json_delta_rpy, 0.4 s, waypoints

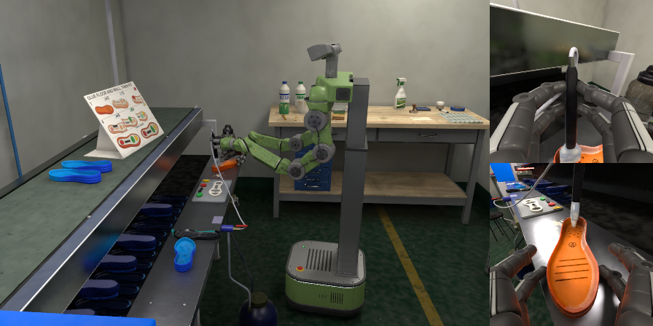R 606 -96 31, 36 87 -35, 92 -39 0, 102, tips 18 -57 146, 18 61 147, -18 48 147, -18 -45 147. L 671 15 183, 85 -51 -10, -51 -86 5, 9, tips 19 12 145, 18 -13 145, -18 -13 145, -18 14 146. Base. Camera -47 2258 869, 22 -92 -33, -97 -23 -1

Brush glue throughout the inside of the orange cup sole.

{"right": {"position": {"x": -0.1, "y": 0.0, "z": 0.1}, "rotation": {"roll": -0.1, "pitch": 0.0, "yaw": 0.0}, "thumb": {"thumb_x": 0.0, "thumb_y": -0.2, "thumb_z": 0.0}, "index": {"index_x": 0.0, "index_y": 0.1, "index_z": 0.0}, "middle": {"middle_x": 0.0, "middle_y": -2.2, "middle_z": 0.1}, "ring": {"ring_x": 0.0, "ring_y": 1.9, "ring_z": 0.0}}, "left": {"position": {"x": -1.5, "y": 0.2, "z": -0.6}, "grip": 0.00, "thumb": {"thumb_x": -0.1, "thumb_y": -22.5, "thumb_z": -12.0}, "index": {"index_x": 0.0, "index_y": 34.1, "index_z": -20.2}, "middle": {"middle_x": 0.0, "middle_y": 32.2, "middle_z": -18.5}, "ring": {"ring_x": 0.0, "ring_y": -32.6, "ring_z": -18.7}}}
